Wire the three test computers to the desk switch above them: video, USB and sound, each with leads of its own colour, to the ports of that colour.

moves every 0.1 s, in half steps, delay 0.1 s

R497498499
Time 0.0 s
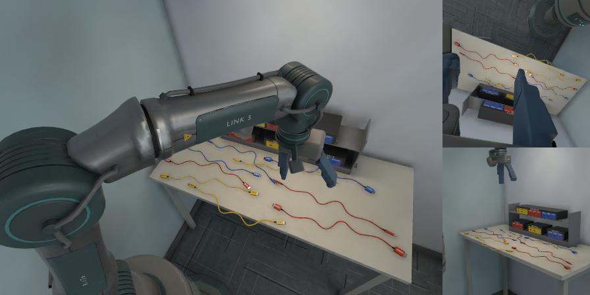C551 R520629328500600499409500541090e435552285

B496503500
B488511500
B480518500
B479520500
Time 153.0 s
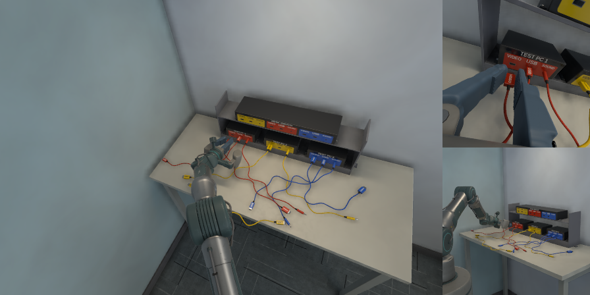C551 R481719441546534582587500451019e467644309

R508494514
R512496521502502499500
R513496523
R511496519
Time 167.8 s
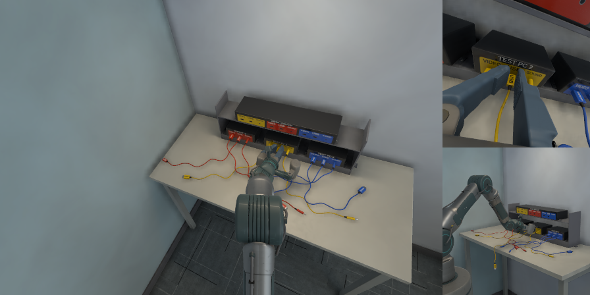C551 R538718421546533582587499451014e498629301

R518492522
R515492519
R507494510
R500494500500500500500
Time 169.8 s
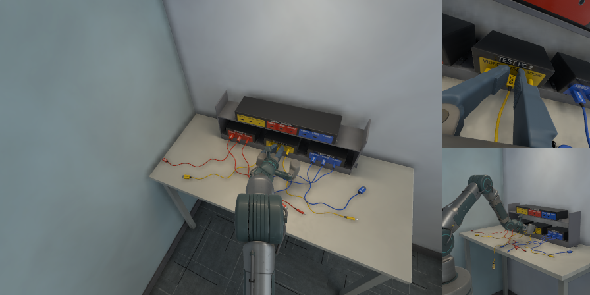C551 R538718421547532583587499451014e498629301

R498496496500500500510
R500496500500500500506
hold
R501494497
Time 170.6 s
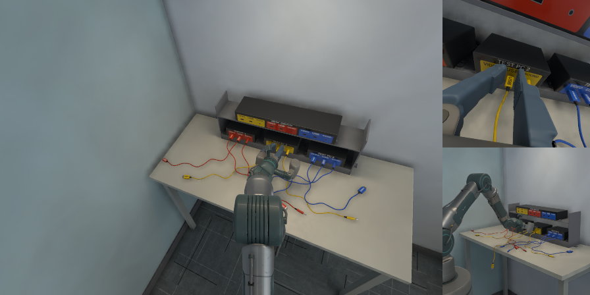C551 R537715419548534581586500450020e497626299

R470442460489520521500
R468458467488524524500
R468468472487524527500
R464470474486524528500
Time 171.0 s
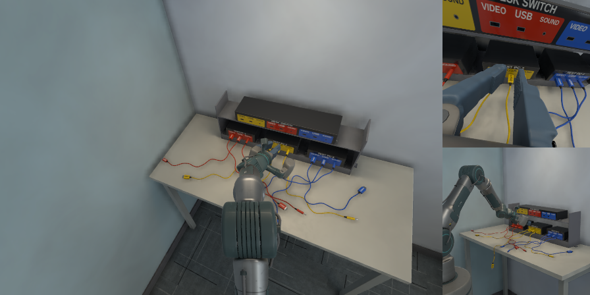C551 R531704412553547571577508437020e492616291

R468470473487526528500
R466472472487526528503
R468474472486526529500
R466472471486524529500
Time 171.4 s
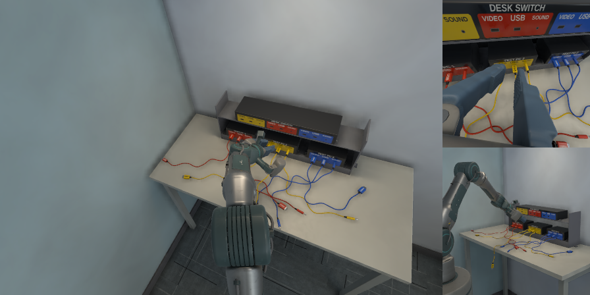C551 R524699407553563556562516423023e488612287

R465472471485524528500
R467472472486526526500
R466472473487526527500
R465472473485526529500
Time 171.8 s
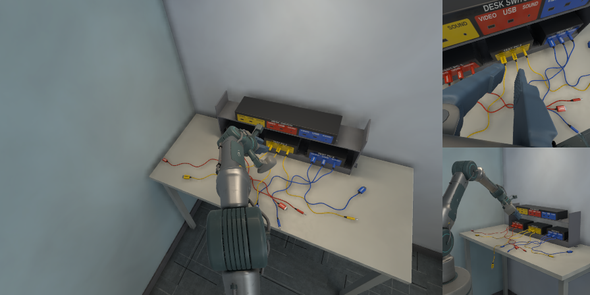C551 R517693401548578540544518412023e486610285

R465472472485524529500
R464472472486524527500
R465470473487526528500
R465468473486526528500
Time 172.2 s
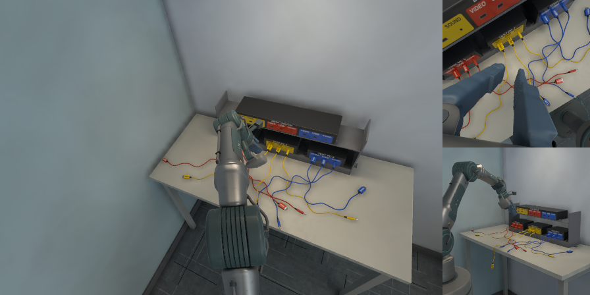C551 R509688396537590525524516404023e486611286

R466470472485526528500
R465470472487526527500
R466470473486524527500
R469472475487522526500
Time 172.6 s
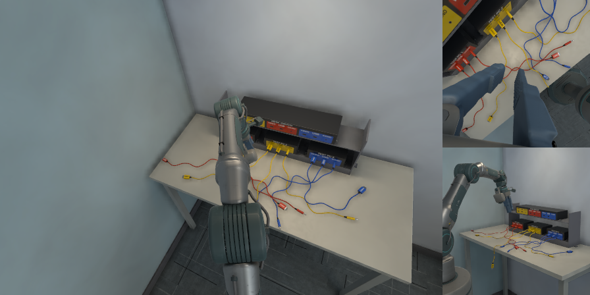C551 R501682391522597510504510401023e486613288

R476478480490518520500
R481482483493514516500
R485484487493512512500
R489486489495510510500
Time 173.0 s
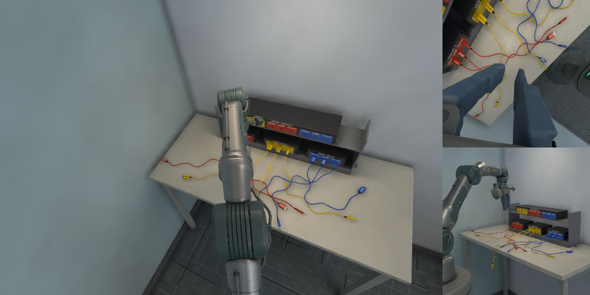C551 R496678387509600502491502400023e488615291

R493492493497506506500
hold
hold
hold
hold
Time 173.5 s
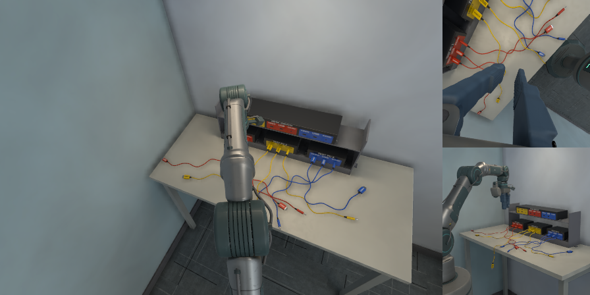C551 R495677387505600499487500401023e488617292

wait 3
R501506490503496494503
R502514482504492487500
R501520476508488483500
R503524474508486481500
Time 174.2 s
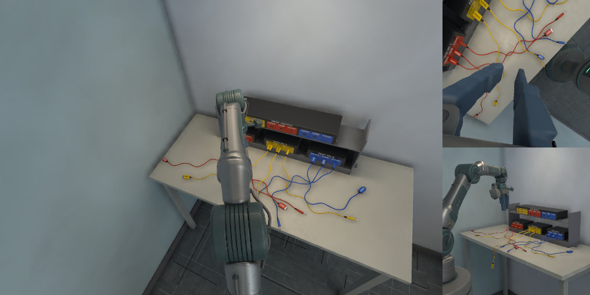C551 R495679385511599501491502400026e487614289

R504530470510482477500
R502534466511478473500
R503536462511478470500
R503536462512478470503
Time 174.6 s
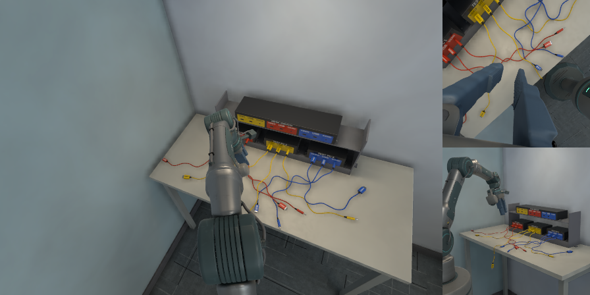C551 R495686379527596511506510401026e483606279

R502536464511478471500
R503536464510478471500
R502538464512478469500
R501538464511478469500
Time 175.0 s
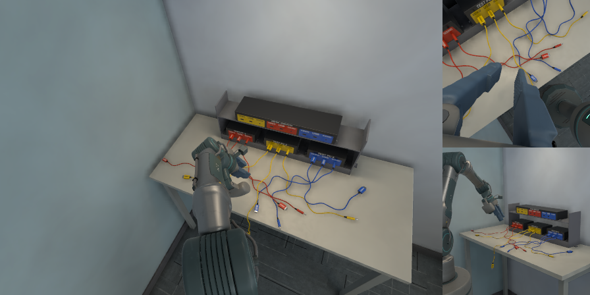C551 R495694372544586524524515404029e479600270

R501536464512478470500
R502534464511478470503
R501534463512478470500
R502536465511478472503
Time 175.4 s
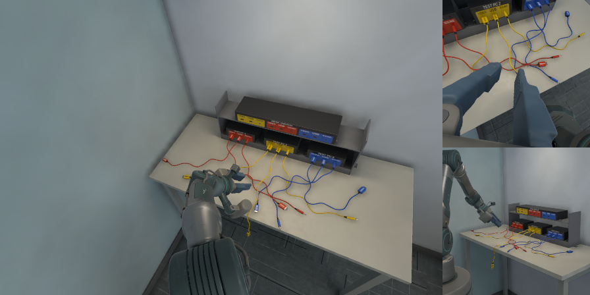C551 R495702365557572539543515411032e476598265

R501536465510478470500
R501536464512480470500
R500534465511480470500
R501534465512478470500
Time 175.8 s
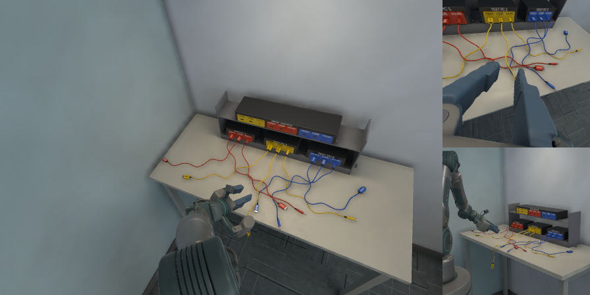C551 R495711358563556554559511420032e472599266

R500534466512478470503
R498534466512478470500
R499532467511480471500
R497530469509480474500
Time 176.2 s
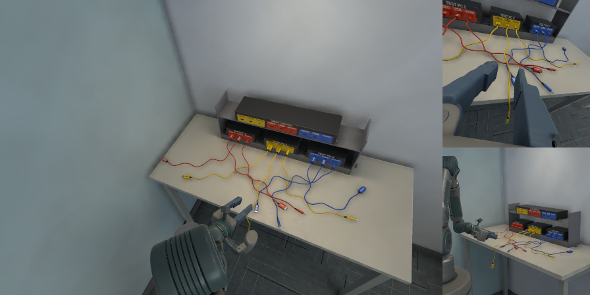C551 R494718351563537568572503431035e466604273

R497522475507484479500
R499516480507488484500
R501512483506492487500
R501512486505492488500
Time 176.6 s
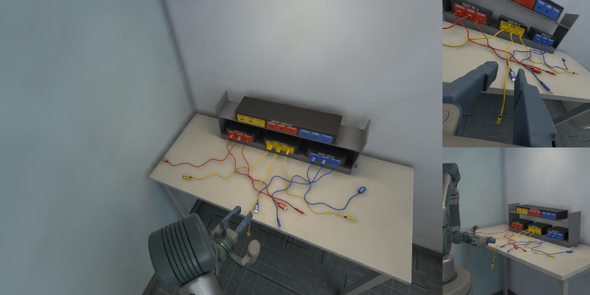C551 R494723347559525577580496440035e460612282

R500506491503494492500
hold
hold
hold
hold
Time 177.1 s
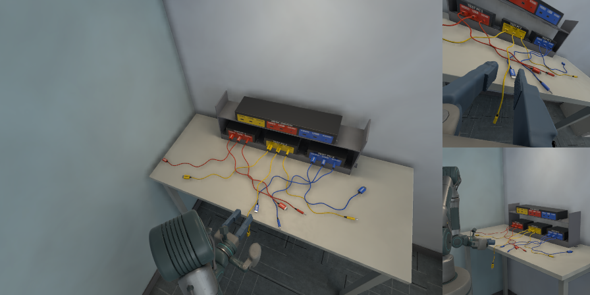C551 R493725345558521579581493442035e459617286

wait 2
R502502508500500500495
R506510519502500499485
R509518529
R508520533502500499497
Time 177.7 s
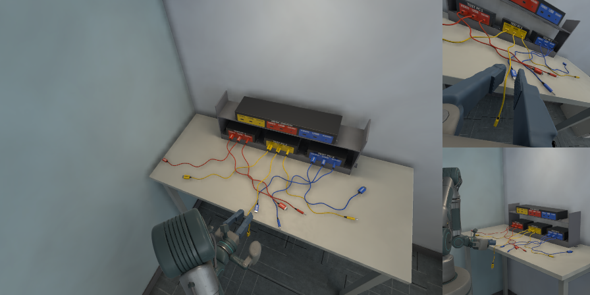C551 R494727348558520579581493442020e459618288

R508520527
R503520518
R499514511
R496506507
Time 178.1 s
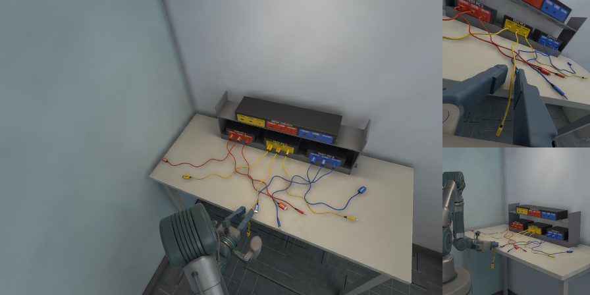C551 R495731354558520579581493442018e460623293

R497502503500500500483
hold
hold
hold
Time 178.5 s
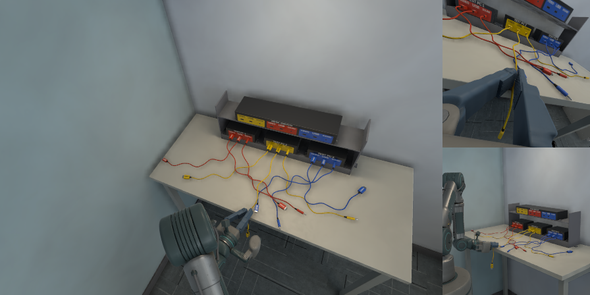C551 R495732355558519579581493442002e459625294

hold
hold
hold
hold
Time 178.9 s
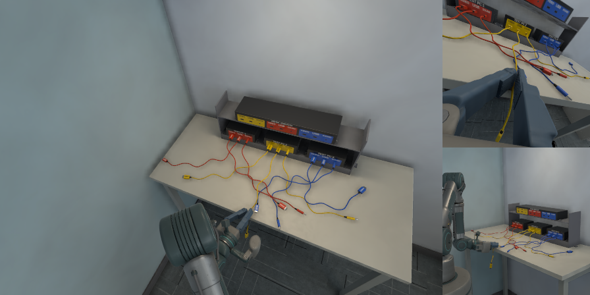C551 R495732355558519579581493442002e459625294

hold
R501496498501500502500
R502484499499504504500
R505468503500510506500
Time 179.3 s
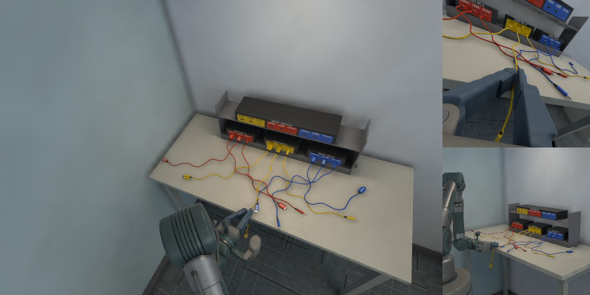C551 R495732355558520579581493442002e460625294

R508448506499516509500
R510432507500520509500
R510424506500522512500
R509426506501522512500
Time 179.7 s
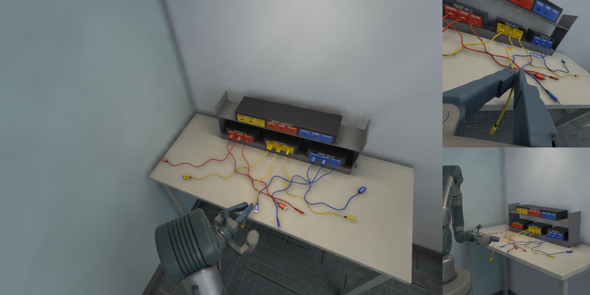C551 R496721356566524571574497433002e462615286

R509426508499522511500
R510426510499522510500
R512424507499522510500
R510426507500524510500
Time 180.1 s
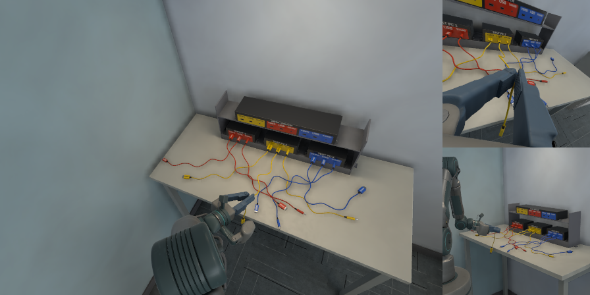C551 R498706358574530560562502422002e466605275

R502434511501528513500
R496444516500530516500
R487460521499534517500
R480474523499534516500
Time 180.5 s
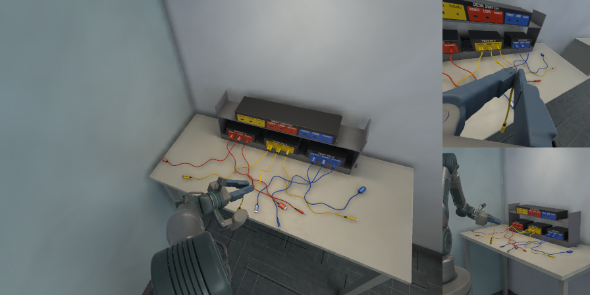C551 R499693361581538544544508411002e468601269

R471490524498536516500
R467496525499536516500
R465502524500536516500
R465504525499534518500
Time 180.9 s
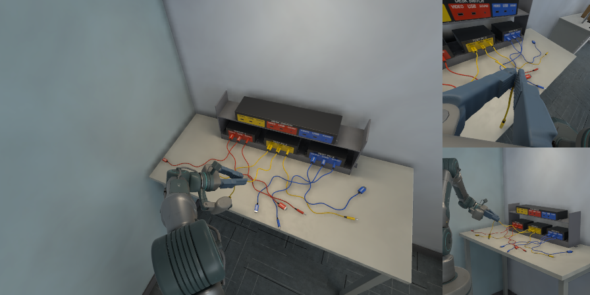C551 R492691367585549521518510402002e465606276

R465504525500534518500
R466504527499534518500
R465504525498536516500
R464504525499536516500
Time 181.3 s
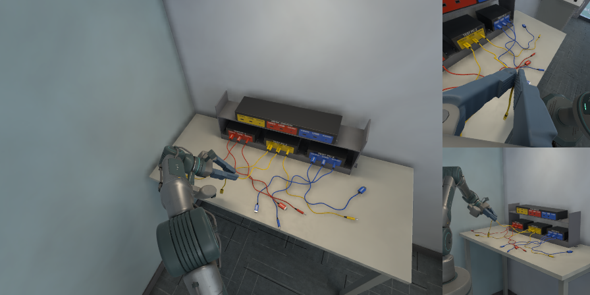C551 R485693372580560499491510401002e462617287

R463504525500534516500
R464504527501534516500
R468510524500534517500
R476518516500532515500
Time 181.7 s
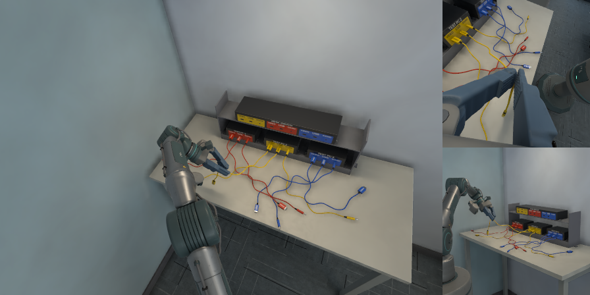C551 R477695378569569479465507406002e460632300

R489528505499526512500
R500534496500522509500
R507540489500518509500
R512542486501514509500
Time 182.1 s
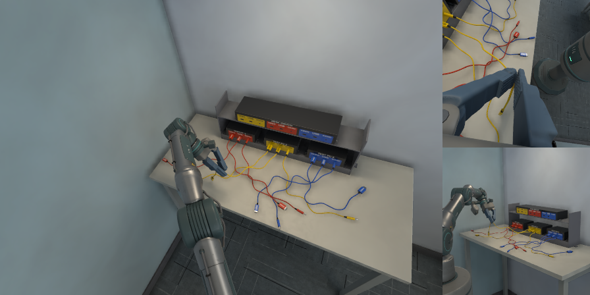C551 R475701379558574467448503415002e461647308

R514540484500510507500
R515538483501508504500
R521538481
R524536481501502502500
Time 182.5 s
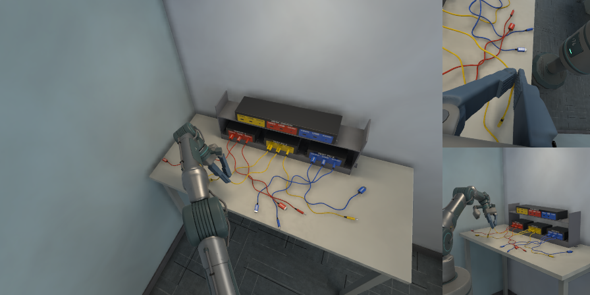C551 R477710377553576463442500418002e464646309

R523534481
R523532481
R525534480
R525534480
